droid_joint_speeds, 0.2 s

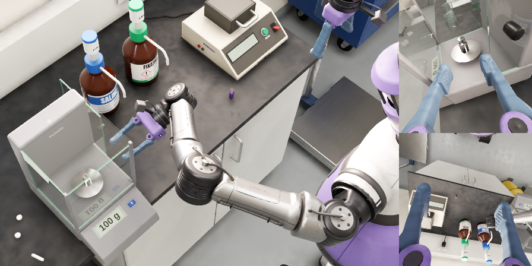R joints 162 0 -111 61 -18 111 -119, 308 11 510, 0 0 -100, 0 100 0, 100. L joints 105 33 -122 80 -132 110 123, 605 438 161, 15 93 -34, 99 -16 2, 44. Torso joints 217. Camera -91 896 1541, 36 -40 -85, -71 -70 3

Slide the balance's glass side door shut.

[0.00, -0.01, 0.00, -0.01, 0.00, 0.00, 0.00, 0.00, -0.03, -0.42, 0.14, -0.61, 0.11, 0.00, -0.23, 0.56, 0.000]
